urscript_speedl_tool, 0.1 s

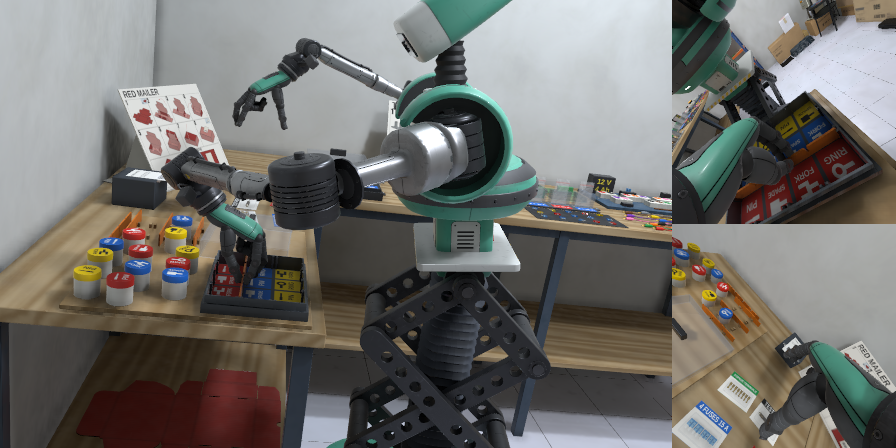R -157 253 1679, -1 100 0, -94 -1 -33, 96, tips 15 -12 123, 23 106 124, 6 106 125, -10 39 71, -22 38 63. L -116 456 1141, 8 100 -1, -100 8 -6, 0, tips 15 -41 124, 23 -55 125, 6 -54 125, -10 -43 56, -22 -42 51. Camera 1298, 4 28 96, 99 -13 0

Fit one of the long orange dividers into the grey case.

speedl(in_tool([0.030, 0.046, 0.003, 0.00, 0.00, 0.00]), a=5) # right
rq_move(4) # right
set_thumb([0.002, 0.057, 0.009]) # right
set_index([0.000, -0.070, 0.000]) # right
set_middle([0.001, -0.060, 0.000]) # right
set_ring([0.000, 0.000, 0.000]) # right
set_little([0.006, 0.007, -0.010]) # right
speedl(in_tool([0.000, 0.000, 0.000, 0.00, 0.00, 0.00]), a=5) # left
rq_move(255) # left
set_thumb([-0.001, 0.061, 0.030]) # left
set_index([0.013, -0.038, 0.016]) # left
set_middle([0.000, -0.033, 0.025]) # left
set_ring([0.000, 0.000, 0.000]) # left
set_little([0.000, 0.000, 0.000]) # left
